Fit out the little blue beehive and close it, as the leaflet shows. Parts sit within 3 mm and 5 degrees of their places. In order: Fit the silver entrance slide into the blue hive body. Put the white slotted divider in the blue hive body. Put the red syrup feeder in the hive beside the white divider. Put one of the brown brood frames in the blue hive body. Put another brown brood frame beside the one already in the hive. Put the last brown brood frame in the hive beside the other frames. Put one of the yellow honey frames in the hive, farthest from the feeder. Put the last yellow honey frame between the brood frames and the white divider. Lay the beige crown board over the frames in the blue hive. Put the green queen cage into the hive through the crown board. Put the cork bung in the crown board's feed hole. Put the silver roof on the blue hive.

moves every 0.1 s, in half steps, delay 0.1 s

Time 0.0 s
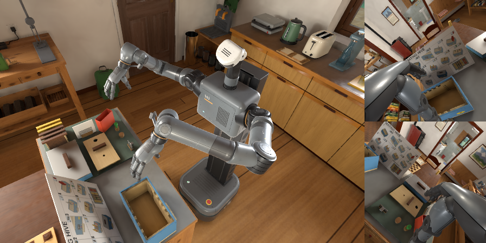C547 R417684476500600500427500432096t517487622i529606624m506607625r482607621e467694553 L465684363500600500572500569096t517513622i529394623m506393625r482393621e567654354

hold
Rm500498500
Rm500481499r501490501
Rm500456486r504458495
Ri500499500m500445464r505437468
Rm500460458r503450449
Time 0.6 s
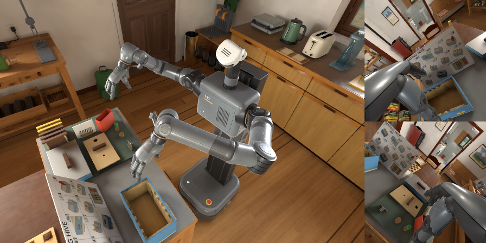C547 R417684476500600500427500432079t517487622i529605624m506561609r486562613e467694553 L465684363500600500572500569096t517513622i529394623m506393625r482393621e567654354

Rm500483470r501478455
hold
Rm500498494r500500492
Ri500499501m500500495
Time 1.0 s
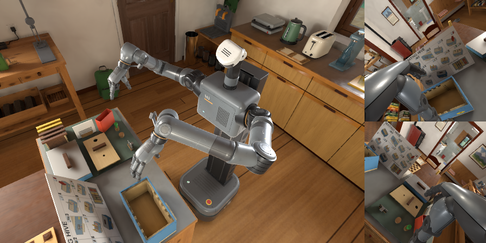C547 R417684476500600500427500432071t517487622i529605624m506544579r487540569e467694553 L466684363500600500572500569096t517513622i529394623m506393625r482393621e567654354

R500496500t500506502i499489502 L507502495
R500490500t500511502i498484502 L520504488
R503490499t500512501i499487500 L537510476
R503494499t500512500i499491499 L557514464
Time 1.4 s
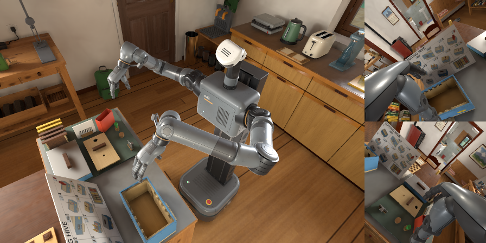C547 R417683477500600500427500432053t517497624i527590625m506544575r487540567e467693553 L470685360500600500572500569096t517513622i529394623m506393625r482393621e572654353

Rt500510500i499490500 L568518454
Rt500512500i499488500 L574518450
Rt500512500i499488500 L575520448
Rt500510500i499488500 L574520450
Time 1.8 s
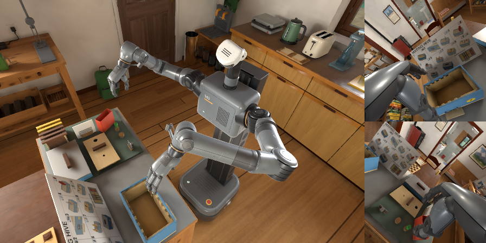C547 R417682476500600500427500432035t517509624i526578625m506544575r487540567e467693553 L483689351500600500572500569096t517513622i529394623m506393625r482393621e585656350

Rt500509500i500495500 L574520450
Rt500507500i500495500 L575520449
Rt500504500i500498500 L574520452
Rt500505499i499490498m500499499r500500499 L570520455
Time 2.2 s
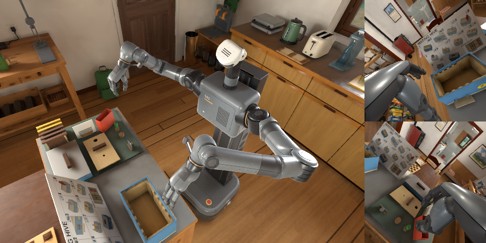C547 R417682476500600500427500432019t517520624i526569625m506544575r487540567e467693553 L502694339500600500572500569096t517513622i529394623m506393625r482393621e608659351

Rt500502500i500499500m500499500r500501500 L557516462
Rt500505499i500497499 L538510474
Rt500502500i501504501m500500501r500500501 L521504486
L507502495
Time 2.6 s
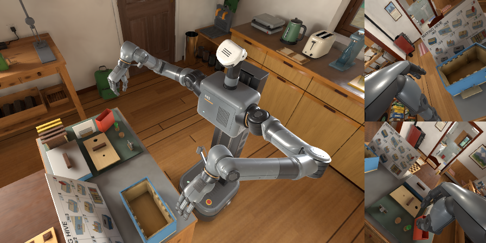C547 R417682476500600500427500432013t517525623i525565624m506543575r487541567e467693553 L512696333500600500572500569096t517513622i529394623m506393625r482393621e617658355

hold
hold
hold
R500496500 L500494500e497490501
R500484500e500484500 L500484500e499480502
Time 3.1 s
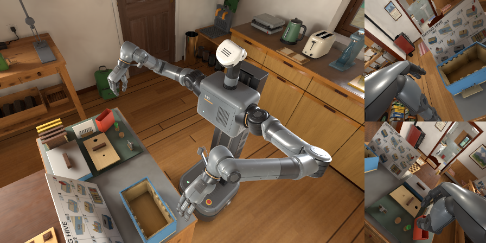C547 R417682476500600500427500432014t517525623i525568625m506544575r487540567e467693553 L512696333500600500572500569096t517513622i529394623m506393625r482393621e618658355

R500468500e500470500 L500468500e500470500
R502456501e498458499 L500456500e500460500
R502450501e498454499 L500450500e498458499
R500452500e498454499 L500452500e500460500
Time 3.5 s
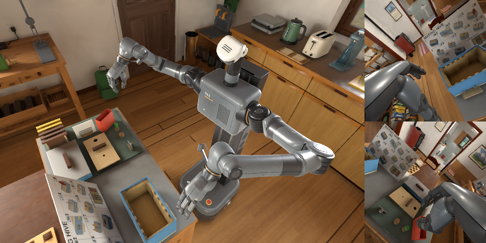C547 R417675476500600500427500432014t517525623i525568625m506544575r487540567e466684553 L511688332500600500572500569096t517513622i529394623m506393625r482393621e617650355

R500458500e500458500 L500460500e500460500
R500462500e500462500 L500460500e500460500
R500462500e500462500 L500462500e500460500
R500462500e500462500 L500460500e500460500
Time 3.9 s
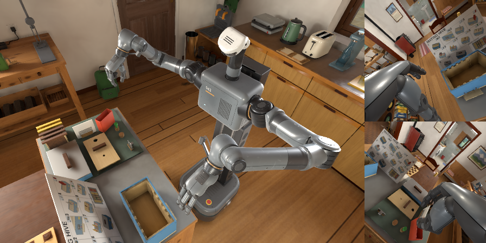C547 R417666476500600500427500432014t517525623i525568625m506544575r487540567e466677553 L511680333501600500572500569096t517513622i529394623m506393625r482393621e617643355

R500460500e500462500 L500460500e500460500
R500464500e502464501 L500466500e502462501
R500476500e505472503 L500476500e503464499
hold
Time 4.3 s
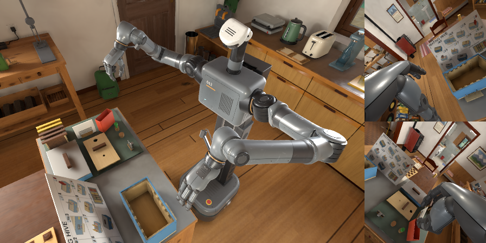C547 R417657476500600500427500432014t517525623i525568625m506544575r487540567e466669553 L511671333500600500572500569096t517513622i529394623m506393625r482393621e617634355

hold
R500500500
hold
hold
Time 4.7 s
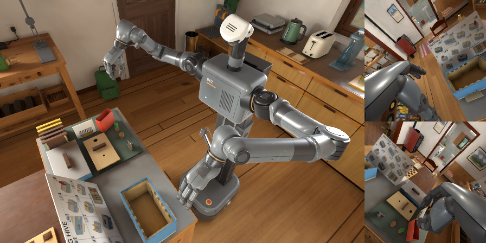C547 R417657476500600500427500432014t517525623i525568625m506544575r487540567e467667553 L511671333500600500572500569096t517513622i529394623m506393625r482393621e617632355

hold
B500500504
B500500509
B500500517
B500500524
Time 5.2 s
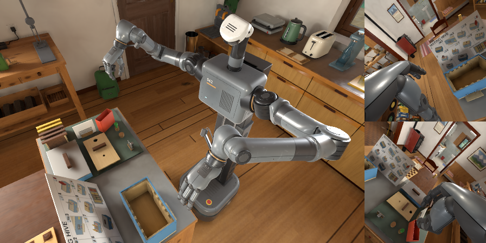C547 R417656474500600500428500431014t517525623i525568625m506544575r487540567e465667551 L514670332501600500571500570096t517513622i529394623m506393625r482393621e620632356

R502500496 L504500497 B500500530
B500500535
B500500540
L502500501 B500500546
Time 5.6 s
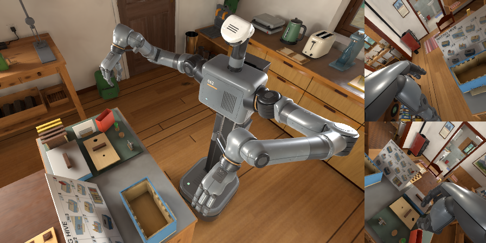C547 R417657459500600500435500424014t517525623i525568625m506544575r487540567e457667539 L528670327500600500564500577096t517513622i529394623m506393625r482393621e633632362

R500498500 B500500551
R501498498 B500500555
B500500560
L503500500 B500500564
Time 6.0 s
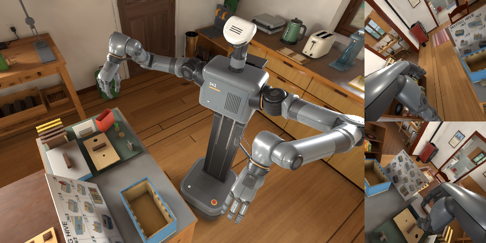C547 R422656435500600500448500415014t517525623i525568625m506544575r487540567e448667520 L552670322500600500551500586096t517513622i529394623m506393625r482393621e650632374

B500500569
B500500572
B500500575
B500500578
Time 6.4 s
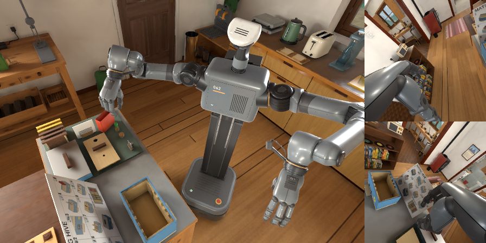C547 R434656405500600500467500406014t517525623i525568625m506544575r487540567e441667492 L585670322500600500532500595096t517513622i529394623m506393625r482393621e670632395

R502500499 B500500581
L503498501 B500500582
B500500583
R501498502 B500500584
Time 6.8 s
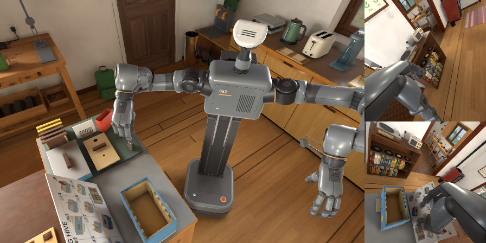C547 R455657373500600500491500400014t517525623i525568625m506544575r487540567e441667460 L622670331500600500507500600096t517513622i529394623m506393625r482393621e687632422

B500500585
B500500585
B500500584
B500500582
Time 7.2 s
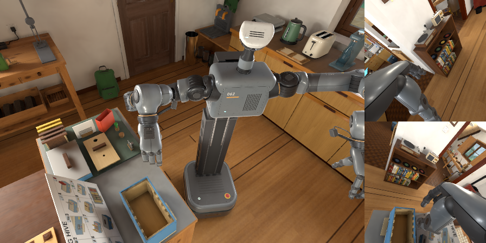C547 R485656348500600500517500401014t517525623i525568625m506544575r487540567e449667428 L657670349500600500482500598096t517513622i529394623m506393625r482393621e696632454

B500500581
B500500580
B500500578
B500500574
